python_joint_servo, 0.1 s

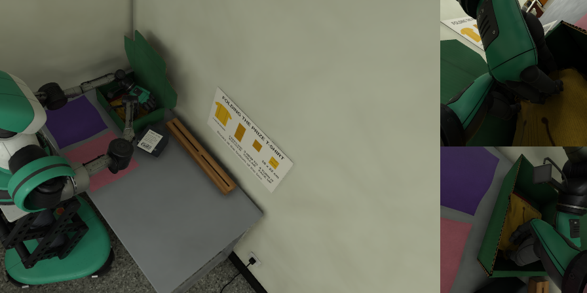R joints 76 0 -91 53 75 -55 -18, 546 102 63, 6 -28 -96, 34 91 -24, 18, tips 15 30 125, 21 63 126, 4 63 126, -13 63 121, -28 65 110. L joints 50 9 -11 40 72 -66 -95, 650 110 63, 30 -28 -91, -20 92 -35, 19, tips 15 -30 124, 21 -63 125, 4 -63 125, -12 -63 122, -27 -66 110. Torso joints 313. Base. Camera -39 -819 1534, 48 30 -82, 74 -64 19
right.servo_j([1.324, -0.005, -1.580, 0.928, 1.307, -0.960, -0.316])
right.gripper.move(0.018)
right.move_thumb(0.015, 0.030, 0.125)
right.move_index(0.021, 0.063, 0.126)
right.move_middle(0.004, 0.063, 0.126)
right.move_ring(-0.013, 0.063, 0.121)
right.move_little(-0.028, 0.065, 0.110)
left.servo_j([0.880, 0.152, -0.196, 0.700, 1.250, -1.157, -1.652])
left.gripper.move(0.019)
left.move_thumb(0.015, -0.030, 0.124)
left.move_index(0.021, -0.063, 0.125)
left.move_middle(0.004, -0.063, 0.125)
left.move_ring(-0.012, -0.063, 0.122)
left.move_little(-0.027, -0.066, 0.110)
torso.move(0.313)
base.move(0.000, 0.000, 0.000)

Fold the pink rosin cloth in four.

right.servo_j([1.338, 0.024, -1.562, 0.980, 1.309, -0.964, -0.304])
right.gripper.move(0.020)
right.move_thumb(0.015, 0.029, 0.125)
right.move_index(0.021, 0.064, 0.126)
right.move_middle(0.004, 0.065, 0.126)
right.move_ring(-0.013, 0.065, 0.121)
right.move_little(-0.028, 0.067, 0.110)
left.servo_j([0.866, 0.169, -0.225, 0.795, 1.204, -1.169, -1.552])
left.gripper.move(0.022)
left.move_thumb(0.015, -0.028, 0.124)
left.move_index(0.021, -0.065, 0.125)
left.move_middle(0.004, -0.065, 0.125)
left.move_ring(-0.012, -0.066, 0.121)
left.move_little(-0.027, -0.068, 0.109)
